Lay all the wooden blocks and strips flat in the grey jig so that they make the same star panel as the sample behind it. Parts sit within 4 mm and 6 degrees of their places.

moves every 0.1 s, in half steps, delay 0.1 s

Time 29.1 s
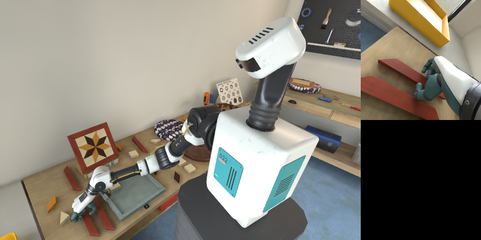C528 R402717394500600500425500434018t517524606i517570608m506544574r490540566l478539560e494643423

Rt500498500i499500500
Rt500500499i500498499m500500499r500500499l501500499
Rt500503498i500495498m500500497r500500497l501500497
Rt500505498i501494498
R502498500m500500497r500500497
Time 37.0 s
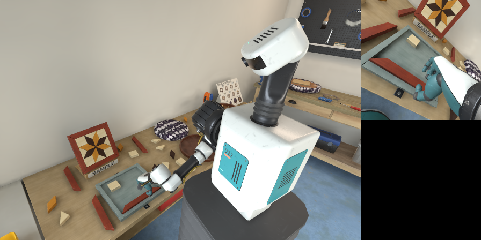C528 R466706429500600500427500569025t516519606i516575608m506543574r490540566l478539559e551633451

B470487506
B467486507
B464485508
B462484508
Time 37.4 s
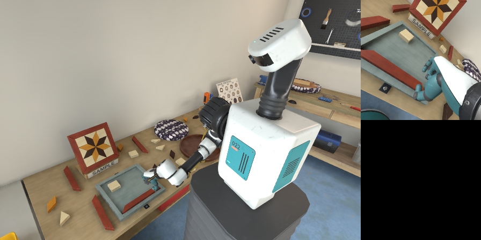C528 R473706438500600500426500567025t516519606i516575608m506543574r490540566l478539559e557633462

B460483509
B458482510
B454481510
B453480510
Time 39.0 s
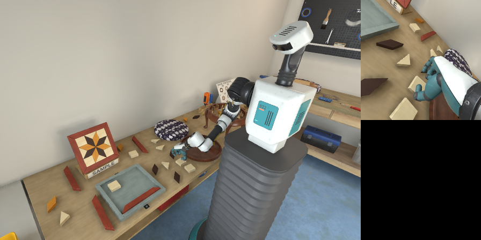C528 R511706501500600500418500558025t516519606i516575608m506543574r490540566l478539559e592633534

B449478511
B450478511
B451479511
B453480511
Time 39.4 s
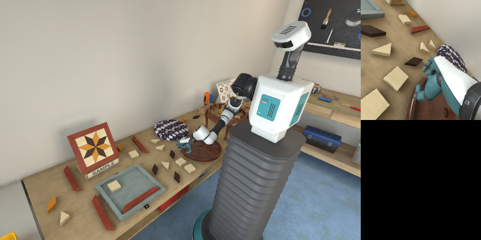C528 R520706518500600500416500555025t516519606i516575608m506543574r490540566l478539559e600633554

B456481510
B457482509
B460483509
B461484509
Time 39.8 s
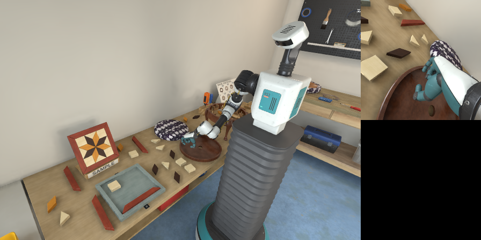C528 R527706534500600500415500552025t516519606i516575608m506543574r490540566l478539559e606633572

B464485508
B467486507
B469487506
B473489506
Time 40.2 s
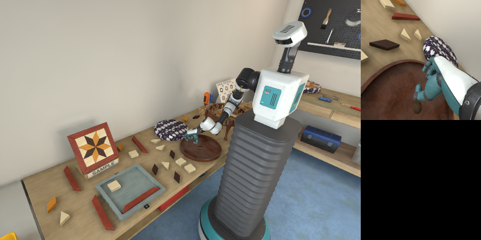C528 R533706546500600500414500550025t516519606i516575608m506543574r490540566l478539559e610633587

B477490505
B479491505
B483492504
B486494503
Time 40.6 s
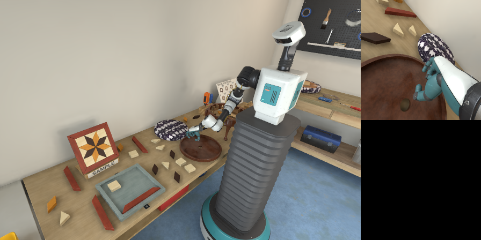C528 R536706555500600500413500549025t516519606i516575608m506543574r490540566l478539559e613633596

B490496502
B493497501
B496498501
hold
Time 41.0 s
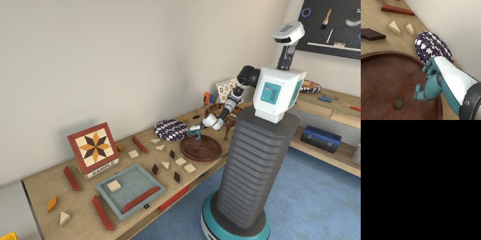C528 R538706559500600500413500548025t516519606i516575608m506543574r490540566l478539559e615633601

hold
hold
hold
R508494517504504496500
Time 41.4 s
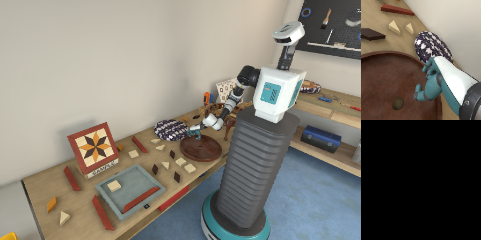C528 R538706559500600500413500548025t516519606i516575608m506543574r490540566l478539559e615633601

R518492540507508495500
R527490571513514491500
R533490592515520488500
R529490604519524488500
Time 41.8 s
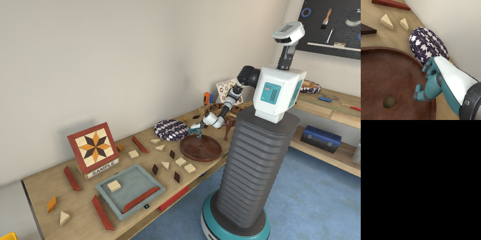C528 R541705567503600504415501553025t516519606i516575608m506543574r490540566l478539559e613627607

R523494607521526488500
R511502608523526490500
R499508608523526492500
R490514612523526492500
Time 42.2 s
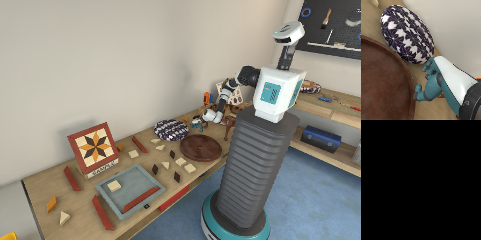C528 R546705588512598515425499566025t516519606i516575608m506543574r490540566l478539559e602613616

R484514611523528490500
R487514609521528488500
R489510607517528488500
R495508610516526486500
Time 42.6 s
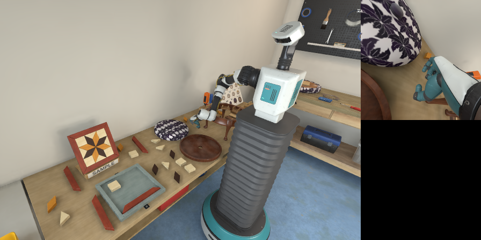C528 R545708611523594526439493579025t516519606i516575608m506543574r490540566l478539559e592607618

R500504613512528483500
R506502611510528483500
R510498612508528481500
R515496610504526482500
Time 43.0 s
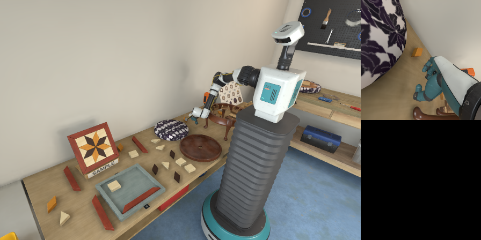C528 R545710634538588528454492588025t516519606i516575608m506543574r490540566l478539559e584603618

R519494609502526484500
R525494609499528486500
R527494605497526488500
R525492587495520493500
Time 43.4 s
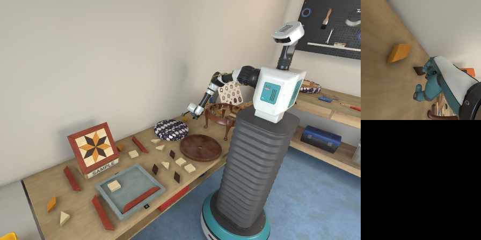C528 R550710656552583520470496595025t516519606i516575608m506543574r490540566l478539559e582604616

R522494563494514501500
R513494531
R507494509
R502494496500500500500
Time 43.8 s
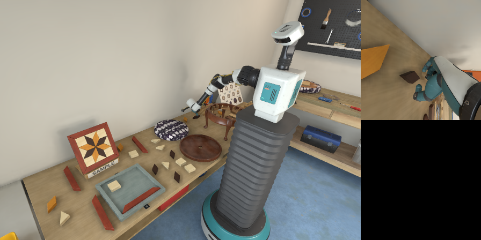C528 R554709670555583510481500598025t516519606i516575608m506543574r490540566l478539559e582607615

hold
R500494496
hold
R500504498502496500500
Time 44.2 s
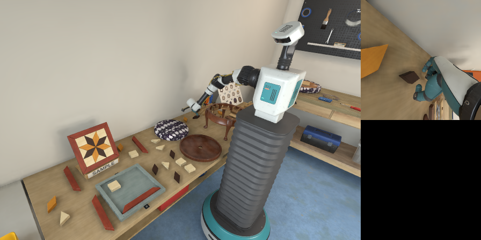C528 R554709670555583510481500598025t516519606i516575608m506543574r490540566l478539559e582607615

R500520496502488500500
R502530496500486500500
R502526496500490500500
R500516496t501505500i501495500
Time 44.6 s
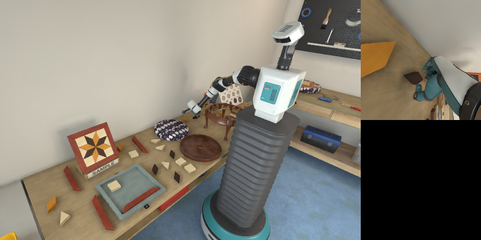C528 R554714670555582514475500597025t516519606i516575608m506543574r490540566l478539559e585612613

R500506496
R500500496t501504500i501495500
Rt500499500i500495500
Ri500498499m500500499
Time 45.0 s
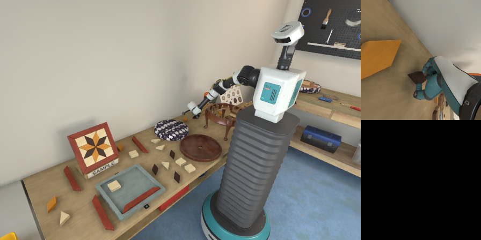C528 R554716670555582515474500597019t517523606i517571608m506543574r490540566l478539559e586617611

Rt500501499i500496498m500500497r500500498l501500498
Rt501505499i501496498r500500497
Rm500500497l501501497
Rt501506498i501494498m500500497r500500497
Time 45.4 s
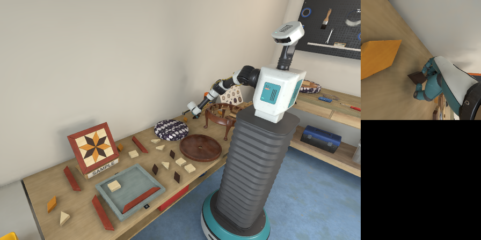C528 R554716670555583514474500597019t516522606i517569607m507543572r490540564l479539558e586617611

R502482498i501493498m500500497r500500497l501500498
R500462498t501506498m500500497l500500498
R493442493500502500500t500505498i501494498m500500497r500500497l500500498
R478432482500508500500t500504499m500500497l500500498
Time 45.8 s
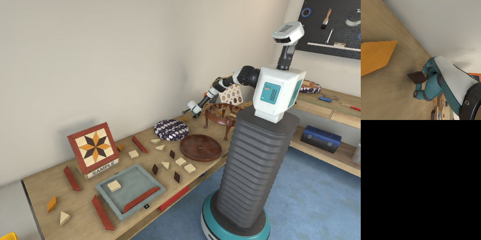C528 R554713670554583515474500597019t517523607i517569608m507544568r490540561l479540555e585613613

R460438464500514500500m500500497r500501497l500501498
R437450445500518498500t500505498i501493498m500500497l500501498
R423464428500520498500r500501498l500501498
R418468417500520500500m500501498
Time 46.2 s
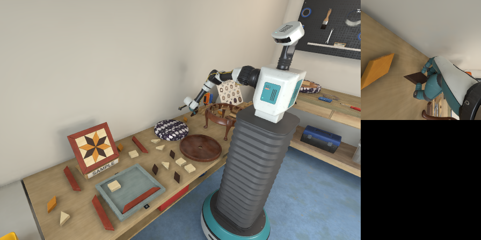C528 R545703663556583510483500599019t517523607i517569608m507544564r490541558l479541552e575599615

R423468410500516500500t500503498i501495498r499501499l500501499
R430468404t499502499i500497499m500501500
R438470399m500500502r499501501l500500501
R445470396500496500500
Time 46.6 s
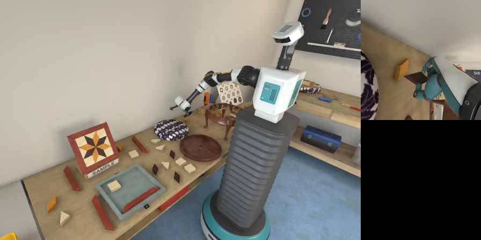C528 R529698645556583505492500600019t517523607i517569608m507545563r490542557l478542551e567601610

R449474392500492500500m500500502r500500502l501499502
R453482389500486500500m500500502
R460490383500480500500i501496499m500500501
R464494380500474500500t500503498i501495498r500500499
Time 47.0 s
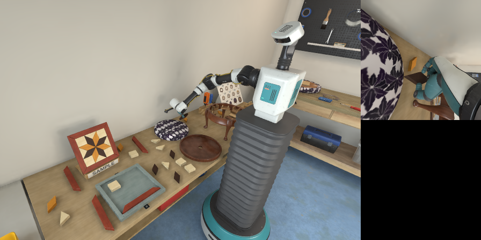C528 R519695624556583509485500599019t517523607i517570608m507544566r490542559l479541553e564606606

R470496380500468500500i501494498m500500498r500501498l500500499
R476498381498462500500t500504498l500501498
R482498385500458500500t500505498i501493497m500500497r500501498
R487498394500458500500
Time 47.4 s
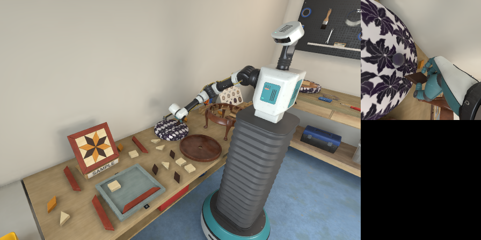C528 R512694602552583521463500593019t517523607i517570608m507544564r490543557l478541552e567621598

R490498400500458500500m500501499
R493498411500458500500
R497498417500458500500
R498498421500458500500
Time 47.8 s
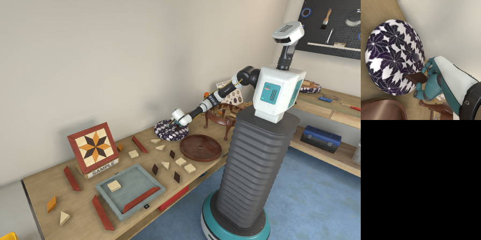C528 R510694584544583535438500579020t517523607i517570608m507545563r490543557l478542551e572634588

R502498428500458500500
R501500430500458500500
R503498436500458500500
R504498438500460500500t500504499i501494498
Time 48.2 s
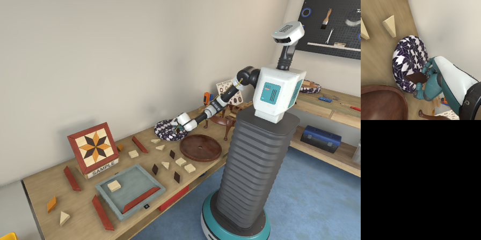C528 R509694570533582546419500558020t517523607i517570608m507545563r490543557l478542551e579643579

R506498440500458500500t500503499i501495498
R506500442500458500500t499501499i500496499m500499501
R508498445500458500500m500499502r500500501l500499501
R507500448500460500500r500499502l501499502
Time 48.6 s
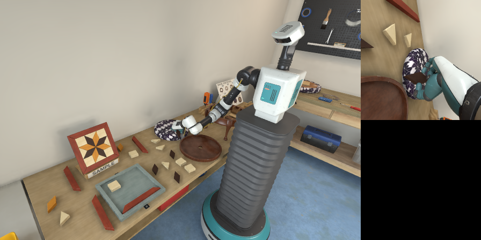C528 R509694559519582554405500533019t517523607i517569608m507545564r490543557l478542551e586648574

R507502450500458502500m500500502
R509504453500458502500t500502499i501496498
R511506455500458500500
R509508455498458500500
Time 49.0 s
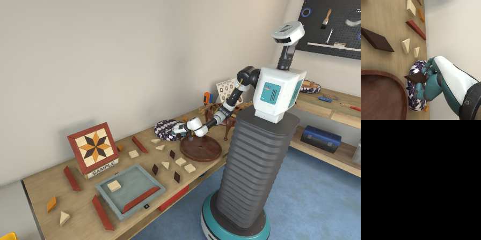C528 R510695549503582557400500505019t517523607i517569608m507544566r490542559l479541553e594650572

R509510457498458500500
R510512459500458500500
R510510461500458500500
R510510463500460500500
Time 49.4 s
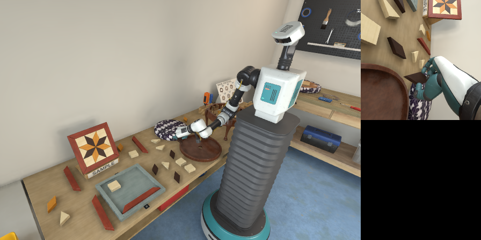C528 R511697541487582555403500476019t517523607i517569608m507545566r490542559l479541553e600651572

R510510463498458500500t500503499
R510510465498458500500i501495498m500500499r500501499l500500499
R510508465498458500500t500504498i501494498m500500498r500501498l500501499
R511508467500460500500t500505498l500501498
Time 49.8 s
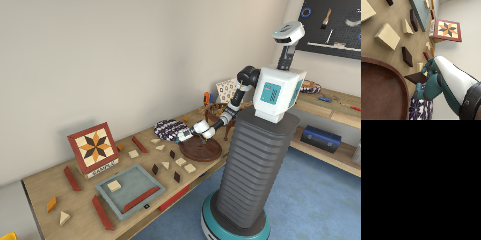C528 R512700534472583549414500450019t517523607i517569608m507545565r490542558l479541553e605651574

R509508471500462500500t500504498m500500498
R508504477500470500500t500505498r500500499
R504500484500480500500i501493498
Rt499503498i500495498
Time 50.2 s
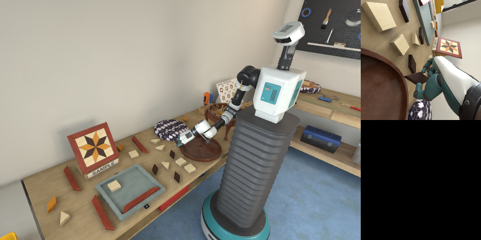C528 R513701529461582541428500431019t517523607i517569608m507545563r490543557l478542551e608650577

Rt499502499i500497499m500500501l500500501
R500498498498500500500m500500502r500500501l500499501
Rm500500503r500499502l500499502
hold
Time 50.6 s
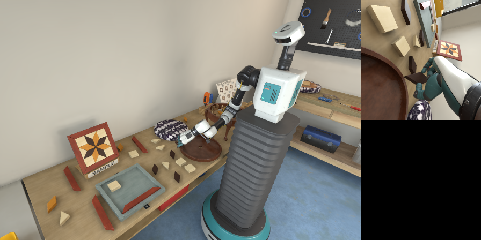C528 R513702528460583540429500429019t517523607i517570608m507545564r490542557l478541552e608650577

hold
B503500500
B508500500
B514500500
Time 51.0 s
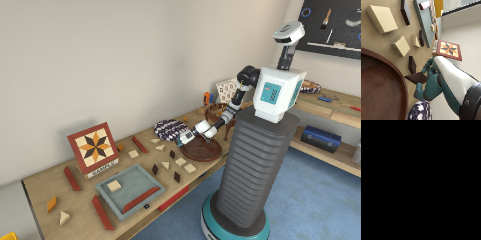C528 R513701528460583540429500429019t516523607i517570608m507545566r490542558l478541553e608649577

B519500500
B525500500
B531500500
B536500499
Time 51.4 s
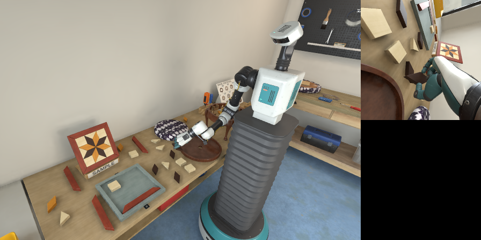C528 R506701522460583540429500429019t516523607i517570608m507545566r490542558l478541553e602650572

B540500499
B544501500
B548501500
B551500500
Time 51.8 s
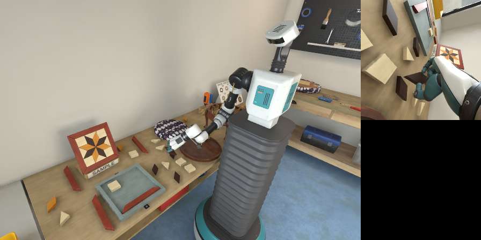C528 R495702510460583540429500430019t516523607i517570608m507545566r490542558l478541553e591650560

B554500499
B555500499
B557500499
B558500500
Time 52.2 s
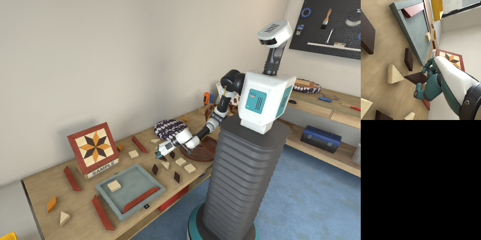C528 R479702494461583540429500430019t516523607i517570608m507545566r490542558l478541553e576649545

B559501500
B557501500
B556500499
B555500499
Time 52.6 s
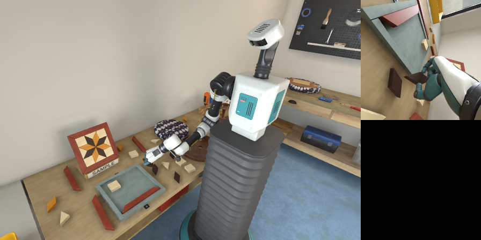C528 R462702477461583540429500430019t516523607i517570608m507545566r490542558l478541553e559649528

B553500500
B550500500
B547500500
B542501499
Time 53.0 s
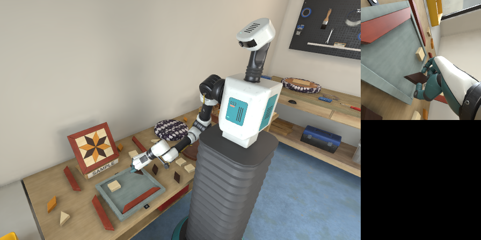C528 R447702462461583540429500430019t516523607i517570608m507545566r490542558l478541553e544649512

B538501499
B534500500
B529500500
B524500500
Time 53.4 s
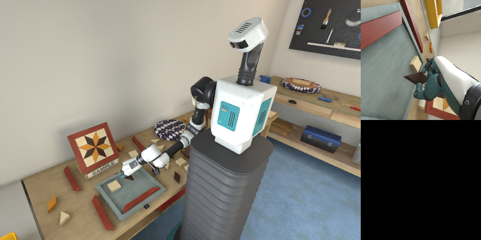C528 R436702450461583540429500430019t516523607i517570608m507545566r490542558l478541553e533649500

B518500500
B512500500
B506500500
hold
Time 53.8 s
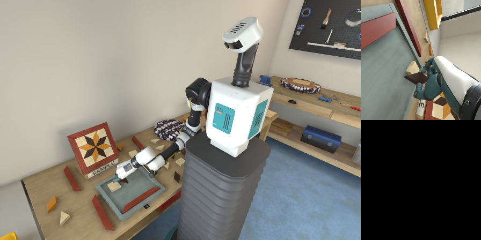C528 R431702446461583540429500430019t516523607i517570608m507545566r490542558l478541553e527649495

hold
hold
hold
hold
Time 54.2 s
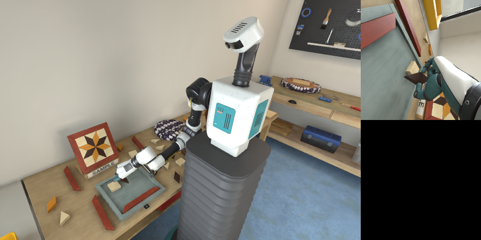C528 R431701446461583540429500430019t516523607i517570608m507545566r490542558l478541553e527649494

R500518500
R504536502
R504532504
hold
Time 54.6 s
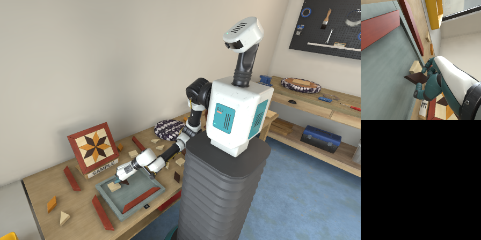C528 R432706446461583540429500430019t516523607i517570608m507545566r490542558l478541553e527650494

hold
hold
R500498500489502489500
R498498500478502478500
R496496502471502471500t501502499r500500501l501500501
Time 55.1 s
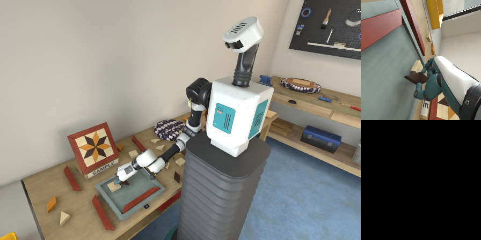C528 R432707447463584538428500430019t516523607i517570608m507545566r490542558l478541553e527649494

R496496500469500471500
R498496500469502471500i501496498
R500498500470502473500t500503498i501495498r500501499l500500499
R500496500480502482500t499502499m500500499
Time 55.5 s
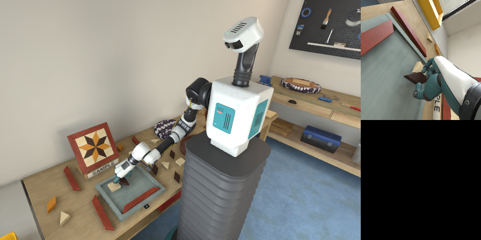C528 R432707447480596520428499431019t517523607i517569608m507545566r490542559l479541554e517643505

R500496498491500491500i500496499
R500498498m500499500
Rr500499501l500500501
Rm500500501
